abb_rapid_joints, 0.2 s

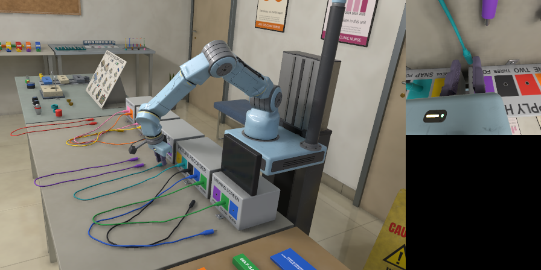R joints -25 58 -40 102 23 59 117, 532 -24 27, -25 -5 -97, 21 -98 0, 24. Torso joints 558. Base. Camera 1020 1116 630, -48 -80 -37, -87 49 7
MoveAbsJ [-25.1,57.9,-40.0,102.3,23.0,59.5,117.5], vmax, fine, tool0;
g_MoveTo 24.4;
Set_torso [558.3];
Set_base [0.0,0.0,0.0];

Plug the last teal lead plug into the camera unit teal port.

MoveAbsJ [-24.8,58.9,-39.3,102.5,24.4,58.1,117.2], vmax, fine, tool0;
Set_base [0.0,-0.1,0.0];
